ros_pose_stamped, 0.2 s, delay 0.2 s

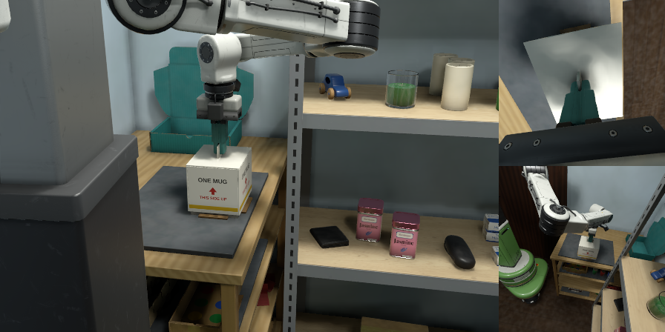R 681 -54 157, 0 0 -100, -9 -100 0, 3. Base. Camera -486 -237 552, 93 9 -35, 10 -100 0
pose: {position: {x: 0.6814, y: -0.0543, z: 0.1567}, orientation: {x: -0.999, y: 0.047, z: 0.003, w: 0.001}}
gripper: {position: 0.0029}
base: {forward: 0.0000, left: 0.0000, turn_left: 0.000}

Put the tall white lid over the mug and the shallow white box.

pose: {position: {x: 0.6814, y: -0.0543, z: 0.1562}, orientation: {x: -0.999, y: 0.047, z: 0.002, w: 0.001}}
gripper: {position: 0.0318}
base: {forward: -0.0001, left: 0.0000, turn_left: 0.000}
